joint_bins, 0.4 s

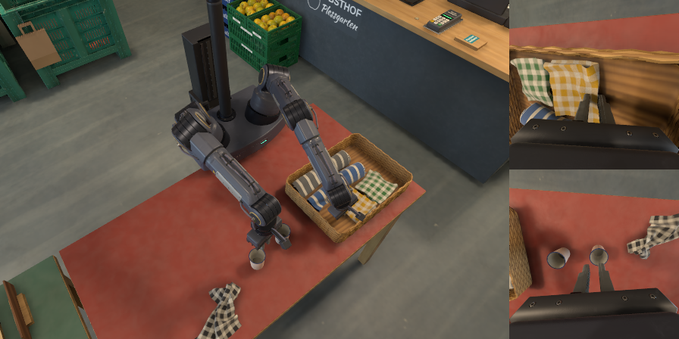R joints 7 46 10 61 -28 76 -2, 603 -269 191, -1 0 -100, 17 -99 -1, 16. L joints -28 83 -40 46 -3 68 18, 634 120 33, 0 41 -91, 0 -91 -41, 16. Torso joints 535. Base. Camera 956 -558 1216, -48 35 -80, 60 80 -1

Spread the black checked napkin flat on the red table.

128 128 128 128 128 128 128 37 132 108 140 138 147 122 113 36 128 128 128 128
